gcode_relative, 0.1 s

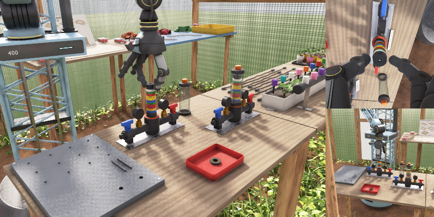R 587 356 179, 0 -1 -100, -94 -34 0, 39, tips 0 -32 176, 30 124 157, 0 30 178, -30 125 157. Camera 1447 -19 459, -83 41 -37, 45 89 -2

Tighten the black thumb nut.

G91 G1 X-0.3 Y0.5 Z0.2 A0.1 B-0.1 C8.7 S34.6
M100 (thumb) 0.0 2.4 0.1
M100 (middle) 0.0 -3.7 0.1
